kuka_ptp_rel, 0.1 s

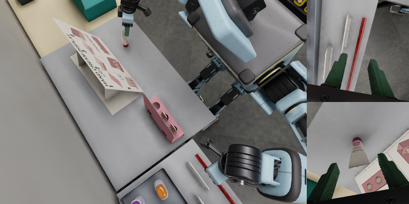R joints 141 84 -90 133 -85 103 -99, 376 -392 146, 16 -11 -98, 55 83 0, 66. L joints 160 60 -103 105 115 -106 138, 444 330 249, 0 0 -100, -100 -2 0, 36. Torso joints 364. Base. Camera 612 247 920, -16 -30 -94, -84 54 -3

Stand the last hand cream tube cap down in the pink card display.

R: PTP_REL {A1 -0.89, A2 0.00, A3 -0.48, A4 -1.07, A5 -1.21, A6 -0.85, A7 -1.16}
L: PTP_REL {A1 -0.05, A2 -0.03, A3 -0.02, A4 -0.09, A5 -0.03, A6 0.02, A7 -0.08}
